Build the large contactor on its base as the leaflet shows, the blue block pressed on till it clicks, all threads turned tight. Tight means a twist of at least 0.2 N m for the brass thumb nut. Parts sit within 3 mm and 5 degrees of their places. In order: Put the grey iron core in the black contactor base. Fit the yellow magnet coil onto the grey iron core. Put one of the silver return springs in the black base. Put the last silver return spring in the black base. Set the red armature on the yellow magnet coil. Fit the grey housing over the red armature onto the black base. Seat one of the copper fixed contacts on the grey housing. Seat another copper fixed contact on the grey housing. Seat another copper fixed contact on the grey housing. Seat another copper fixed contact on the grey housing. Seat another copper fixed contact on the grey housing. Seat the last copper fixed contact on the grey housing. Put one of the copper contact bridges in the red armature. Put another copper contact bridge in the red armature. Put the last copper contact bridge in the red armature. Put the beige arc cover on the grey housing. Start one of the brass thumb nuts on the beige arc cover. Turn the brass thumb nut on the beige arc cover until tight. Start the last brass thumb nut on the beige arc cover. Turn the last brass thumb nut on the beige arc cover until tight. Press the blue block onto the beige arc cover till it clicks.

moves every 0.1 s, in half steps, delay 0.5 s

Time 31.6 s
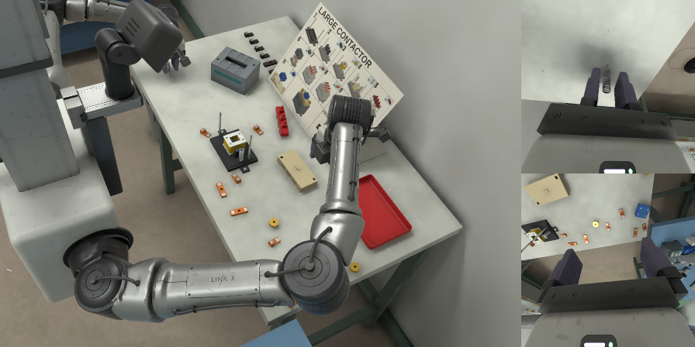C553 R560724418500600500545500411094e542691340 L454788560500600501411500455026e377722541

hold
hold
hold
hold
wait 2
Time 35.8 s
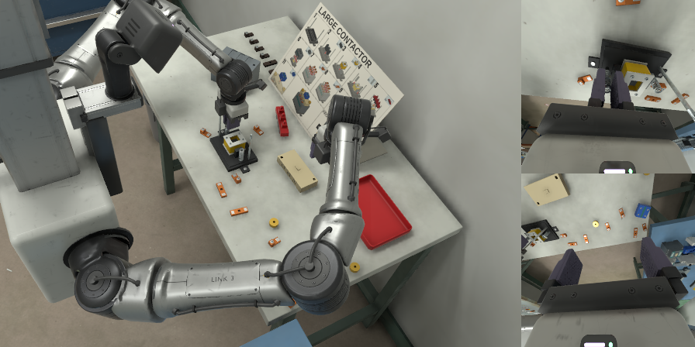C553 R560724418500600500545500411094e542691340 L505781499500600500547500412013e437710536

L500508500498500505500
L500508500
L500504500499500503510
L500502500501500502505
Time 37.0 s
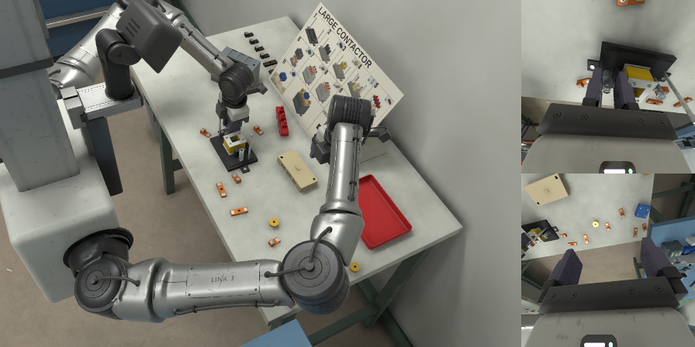C553 R560724418500600500545500411094e542691340 L505784499497600499547501412018e439711536

L514458507500518500500
L525466513500536500500
L536482517500552500500e518496492
L544496520499562498500e527500488
L547506523499566498500
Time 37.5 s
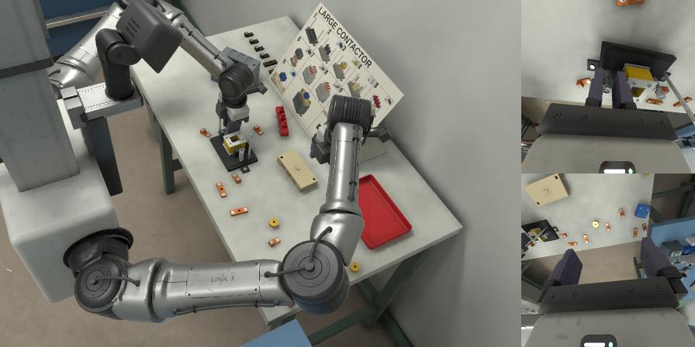C553 R560724418500600500545500411094e542691340 L506782499497600499547500412018e438710536

L547508523501568497500
L547506523502570499500
L547506523500570500500
L547506523499570498500e532510484
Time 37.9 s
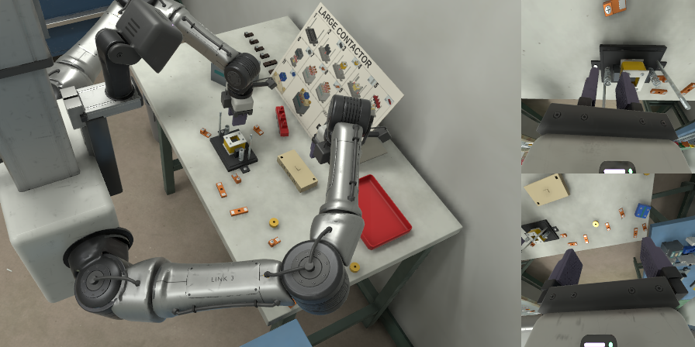C553 R560724418500600500545500411094e542691340 L511776501497600500520500402037e441709534

L547506523499568498500
L547504523501568497500
L547506523499570498500
L547508523499570498500
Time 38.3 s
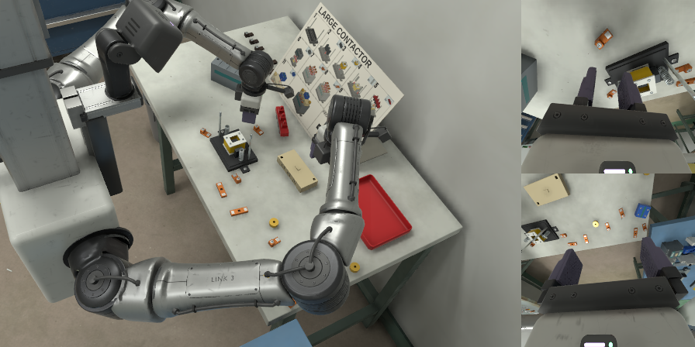C553 R560724418500600500545500411094e542691340 L521777506498600501472500404037e448712532

L547508523500568500500e537514475
L546510521502566499500
L541512519499560498500
L531526515499546498500
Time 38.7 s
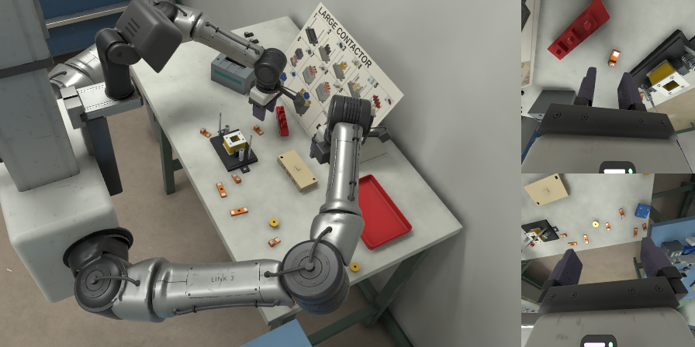C553 R560724418500600500545500411094e542691340 L531778511499600501430500428037e454715528

L519536509500530500500
L509534505502514499500
L503522501
L501510502
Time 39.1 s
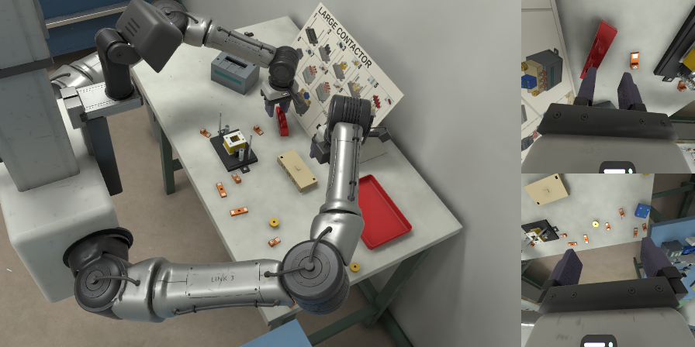C553 R560724418500600500545500411094e542691340 L541780515500600500405500469037e462719523

L498504501500500500500
L500500500
hold
L500502500
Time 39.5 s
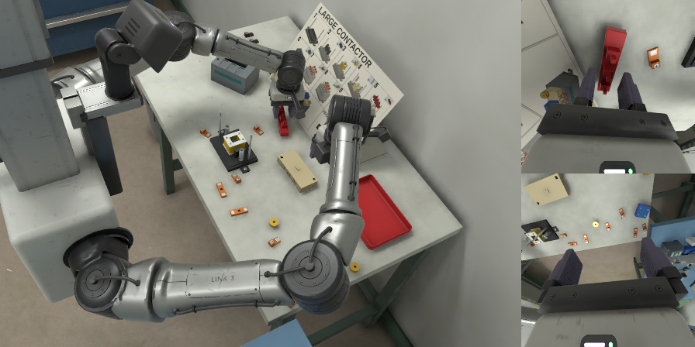C553 R560724418500600500545500411094e542691340 L544786517500600500401500487037e464723521

L500510500
L500520500
L499524498
L499524498
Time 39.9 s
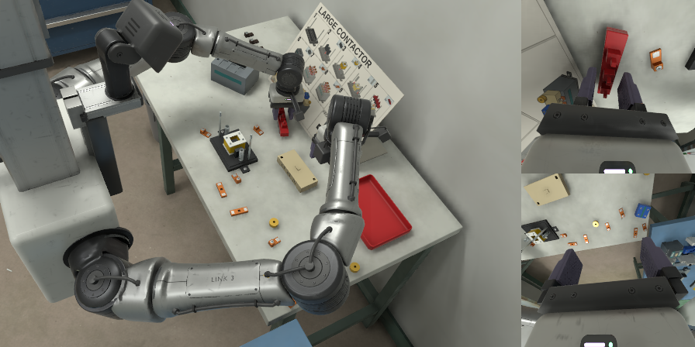C553 R560724418500600500545500411094e542691340 L544787517500600500401500487037e464724521

L500518500
L500512500
hold
hold
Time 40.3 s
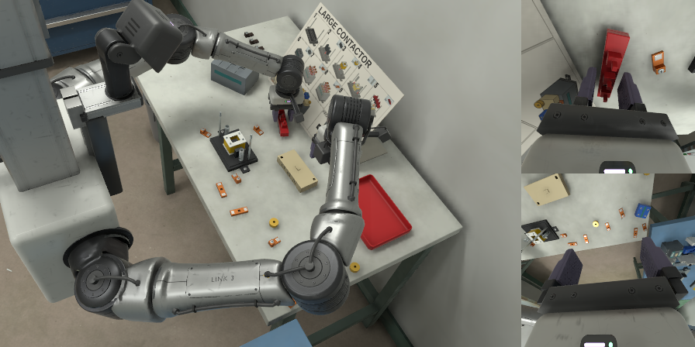C553 R560724418500600500545500411094e542691340 L544790517500600500401500487037e464726521

L500500500500500500478
hold
hold
hold
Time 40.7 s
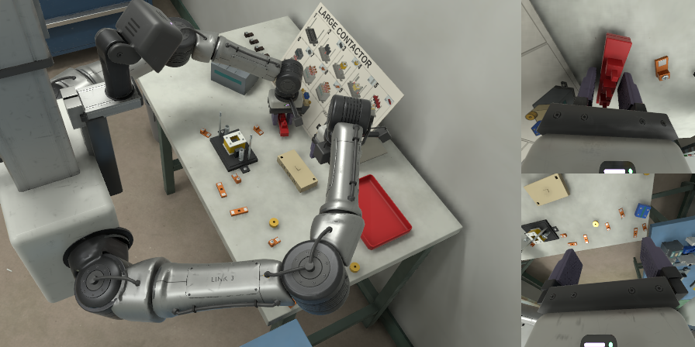C553 R560724418500600500545500411094e542691340 L544793517500600500401500487037e465727520

hold
hold
hold
hold
L499482498e501480502
